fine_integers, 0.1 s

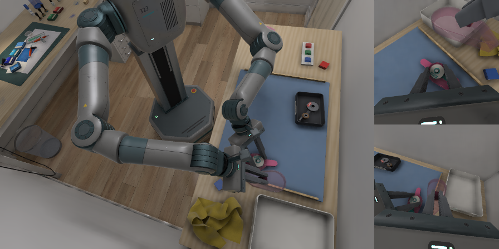R 838 -101 158, 48 52 -71, 73 -68 0, 13. L 774 -30 43, 60 1 -80, 2 -100 0, 46. Base. Camera 852 -301 854, -43 16 -89, 59 80 -14
83829,-10084,15841,-24295,-10556,-10112,1268,77431,-3019,4279,-29728,-368,-9917,4583,0,0,0

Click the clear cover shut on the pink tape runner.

83818,-10083,15854,-24303,-10559,-10127,0,77421,-2948,4258,-29731,-372,-9918,5883,-3,-6,-4
